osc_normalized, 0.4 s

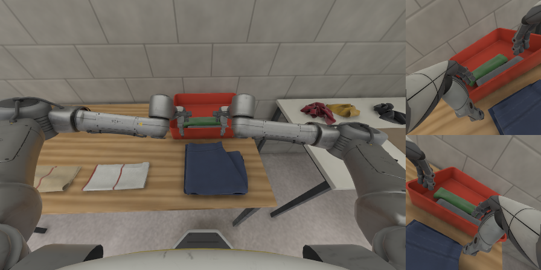R 612 -85 163, 0 14 -99, 100 4 1, 78, tips 11 4 134, 25 98 136, 7 99 136, -11 99 131. L 611 92 163, 0 -14 -99, -100 3 -1, 80, tips 11 -3 134, 25 -99 136, 6 -99 135, -12 -99 131. Base. Head 0 49. Camera 135 0 642, 66 0 -75, 0 -100 0

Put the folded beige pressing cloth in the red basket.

[-0.388, -0.003, -0.036, 0.000, 0.000, 0.000, -0.51, 0.000, 0.000, 0.000, 0.000, 0.000, 0.000, 0.000, 0.000, 0.000, 0.000, 0.000, 0.000, -0.389, -0.004, -0.035, 0.000, 0.000, 0.000, -0.54, 0.000, 0.000, 0.000, 0.000, 0.000, 0.000, 0.000, 0.000, 0.000, 0.000, 0.000, 0.000, 0.000, 0.000, 0.000, 0.000, 0.000]
